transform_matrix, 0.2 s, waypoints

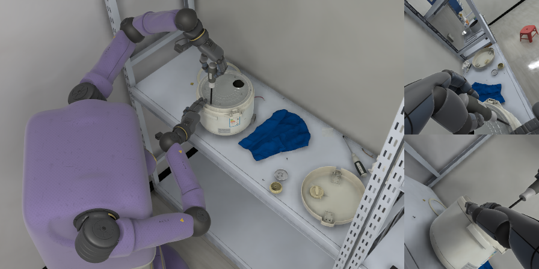R 414 235 118, 44 35 -83, 51 66 55, 33, tips 58 77 72, 26 126 89, 7 126 89. L 486 256 343, -4 6 -100, -82 57 7, 21, tips 16 -21 105, 26 -58 106, 7 -58 106. Camera 282 -862 1445, 8 61 -79, 98 -20 -6
right matrix: -0.744 0.506 0.438 0.414 0.659 0.664 0.352 0.235 -0.112 0.550 -0.827 0.118; gripper: 0.033; thumb: 0.058 0.077 0.072; index: 0.026 0.126 0.089; middle: 0.007 0.126 0.089
left matrix: -0.571 -0.820 -0.045 0.486 -0.821 0.568 0.059 0.256 -0.023 0.070 -0.997 0.343; gripper: 0.021; thumb: 0.016 -0.021 0.105; index: 0.026 -0.058 0.106; middle: 0.007 -0.058 0.106

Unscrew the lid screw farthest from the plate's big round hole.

right matrix: -0.744 0.510 0.432 0.414 0.659 0.666 0.349 0.235 -0.110 0.545 -0.831 0.117; gripper: 0.031; thumb: 0.058 0.077 0.073; index: 0.026 0.124 0.091; middle: 0.007 0.124 0.091
left matrix: 0.143 -0.987 -0.075 0.487 -0.989 -0.145 0.021 0.266 -0.031 0.071 -0.997 0.339; gripper: 0.006; thumb: 0.021 -0.056 0.089; index: 0.026 -0.034 0.095; middle: 0.007 -0.044 0.102
